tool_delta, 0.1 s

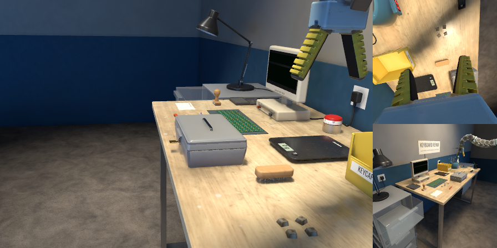R 265 92 563, 0 100 0, -99 0 -17, 92. Base. Camera 1250, 1 31 95, 100 -2 0

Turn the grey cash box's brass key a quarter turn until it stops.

R500500500500500500460
